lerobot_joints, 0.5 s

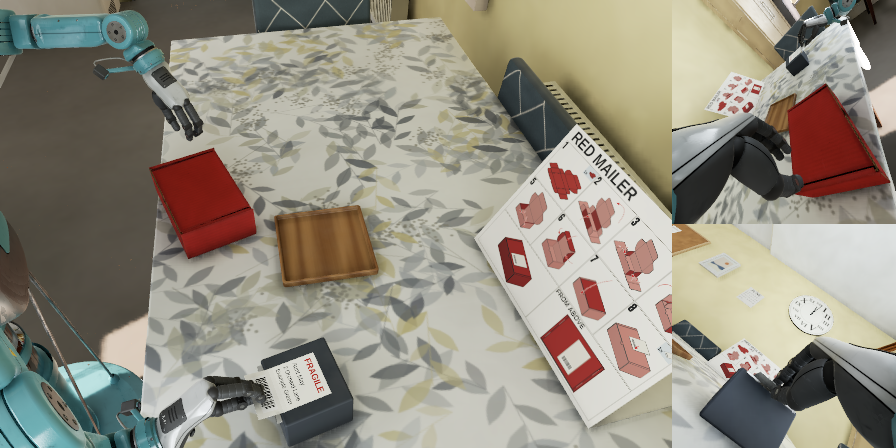R joints 25 73 -103 96 -74 -100 157, 331 -487 85, 85 -23 -46, 45 -12 89, 0, tips 15 40 124, 21 52 126, 4 53 124. L joints 65 34 -64 89 81 -60 -35, 525 87 155, 10 -2 -100, -21 98 -4, 34, tips 15 -22 124, 21 -71 125, 4 -71 125. Torso joints 321. Base. Camera 197 -862 831, 43 55 -71, 78 -62 -1
{"right_j1.pos": 24.9, "right_j2.pos": 73.4, "right_j3.pos": -102.9, "right_j4.pos": 95.9, "right_j5.pos": -73.9, "right_j6.pos": -100.3, "right_j7.pos": 157.1, "right_grip.pos": 0, "right_thumb_x.pos": 14.9, "right_thumb_y.pos": 40.2, "right_thumb_z.pos": 123.7, "right_index_x.pos": 20.9, "right_index_y.pos": 52.1, "right_index_z.pos": 125.9, "right_middle_x.pos": 4.1, "right_middle_y.pos": 52.9, "right_middle_z.pos": 124.3, "left_j1.pos": 65.1, "left_j2.pos": 33.6, "left_j3.pos": -64.5, "left_j4.pos": 88.8, "left_j5.pos": 81.0, "left_j6.pos": -59.7, "left_j7.pos": -35.4, "left_grip.pos": 36, "left_thumb_x.pos": 15.2, "left_thumb_y.pos": -22.2, "left_thumb_z.pos": 123.9, "left_index_x.pos": 21.0, "left_index_y.pos": -71.4, "left_index_z.pos": 125.4, "left_middle_x.pos": 4.3, "left_middle_y.pos": -71.5, "left_middle_z.pos": 124.9, "t1.pos": 321.3, "forward.pos": 0.0, "left.pos": 0.0, "turn_left.pos": 0.0}

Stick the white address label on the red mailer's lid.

{"right_j1.pos": 26.6, "right_j2.pos": 81.6, "right_j3.pos": -101.2, "right_j4.pos": 106.4, "right_j5.pos": -75.0, "right_j6.pos": -97.4, "right_j7.pos": 153.9, "right_grip.pos": 0, "right_thumb_x.pos": 16.0, "right_thumb_y.pos": 48.9, "right_thumb_z.pos": 120.8, "right_index_x.pos": 20.2, "right_index_y.pos": 43.7, "right_index_z.pos": 123.0, "right_middle_x.pos": 4.1, "right_middle_y.pos": 52.0, "right_middle_z.pos": 123.5, "left_j1.pos": 65.1, "left_j2.pos": 33.6, "left_j3.pos": -64.5, "left_j4.pos": 88.8, "left_j5.pos": 81.0, "left_j6.pos": -59.7, "left_j7.pos": -35.4, "left_grip.pos": 36, "left_thumb_x.pos": 15.3, "left_thumb_y.pos": -22.4, "left_thumb_z.pos": 124.0, "left_index_x.pos": 20.9, "left_index_y.pos": -70.9, "left_index_z.pos": 125.4, "left_middle_x.pos": 4.4, "left_middle_y.pos": -71.1, "left_middle_z.pos": 124.9, "t1.pos": 321.4, "forward.pos": -0.1, "left.pos": 0.0, "turn_left.pos": 0.0}
